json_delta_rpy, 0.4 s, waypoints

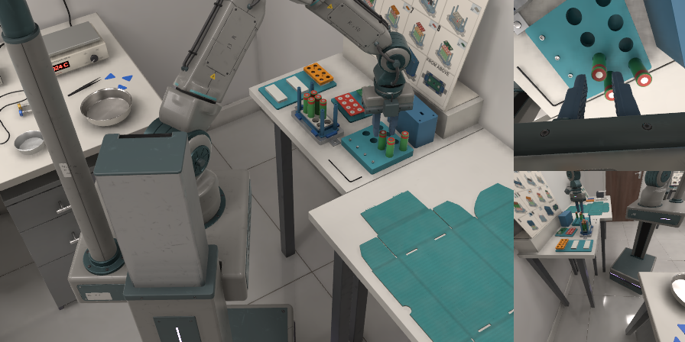R 317 -450 884, 0 0 -100, 10 -99 0, 28. Base. Camera -835 -232 1899, 71 6 -70, 2 -100 -6

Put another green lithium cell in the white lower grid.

{"arm": {"position": {"x": 0.1, "y": -0.2, "z": -15.3}}}
